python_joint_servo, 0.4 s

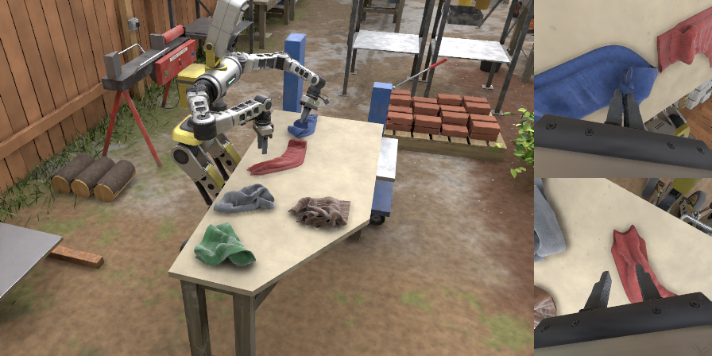R joints 94 64 -91 129 -87 91 27, 337 -226 880, 0 0 -100, -62 78 0, 40. L joints 73 59 -82 96 111 -79 7, 409 219 814, -21 -45 -87, -37 -78 50, 5. Torso joints 319. Base. Camera 831 -1738 1803, -25 79 -56, 95 30 1
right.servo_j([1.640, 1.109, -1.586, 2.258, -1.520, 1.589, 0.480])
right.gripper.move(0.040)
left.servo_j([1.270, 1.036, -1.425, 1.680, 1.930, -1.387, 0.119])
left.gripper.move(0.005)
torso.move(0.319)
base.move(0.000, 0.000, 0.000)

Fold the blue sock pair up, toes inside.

left.servo_j([1.233, 1.028, -1.457, 1.553, 2.015, -1.368, -0.022])
